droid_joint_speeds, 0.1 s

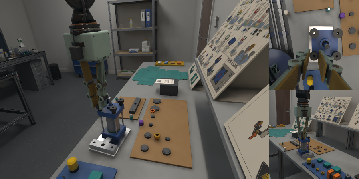R joints -13 24 125 0 31 137, 604 134 983, 0 0 -100, 82 -57 0, 24. Torso joints 99. Camera 707 -368 1248, 6 91 -42, 99 -9 -5

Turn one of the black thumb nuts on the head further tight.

[0.00, 0.00, 0.00, 0.00, 0.00, 0.00, 0.78, 0.000]
